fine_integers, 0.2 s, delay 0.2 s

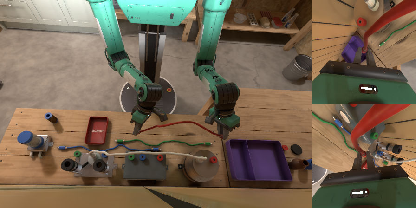R 578 -60 171, 48 -25 -84, 74 -41 54, 16. L 603 306 229, 47 25 -84, -72 -44 -54, 15. Base. Camera 800 -24 880, -45 6 -89, -1 100 7
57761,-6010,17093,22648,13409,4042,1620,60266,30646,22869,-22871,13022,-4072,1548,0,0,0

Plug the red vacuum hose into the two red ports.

62154,-1480,17990,24883,11961,6680,0,64148,29322,24202,-24913,11731,-6837,0,-2,-15,-2
